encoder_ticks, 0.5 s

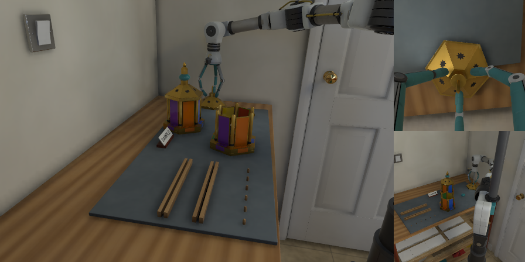R joints 99 99 -114 45 -81 78 -159, 222 -862 69, 0 0 -100, 24 -97 0, 46, tips 0 -29 200, 25 15 200, -25 15 199. Torso joints 420. Base. Camera 915 326 441, -42 -82 -38, -89 45 2
3178,3176,756,2557,1131,2937,237,46,0,-29,200,25,15,200,-25,15,199,420,0,0,2048

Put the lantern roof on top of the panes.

3178,3179,757,2561,1130,2936,238,29,0,-18,200,17,11,200,-18,11,199,420,0,0,2048
